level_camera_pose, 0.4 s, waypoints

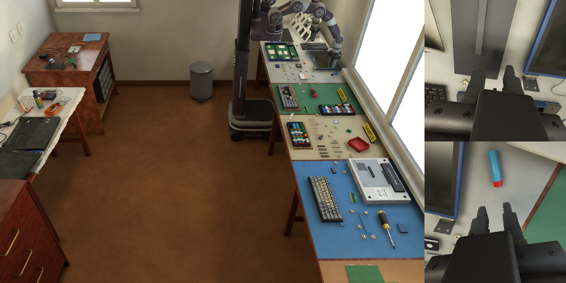R 942 1340 2424, 0 100 0, 46 0 -89, 26. L 889 1340 2887, -1 100 0, -1 0 -100, 30. Base. Camera 1435, 0 66 75, 100 0 0
R736835856500600500546500411026 L722835972499600500499500400030 B500500500

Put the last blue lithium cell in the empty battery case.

R735835856500600500546500411026 B555511500
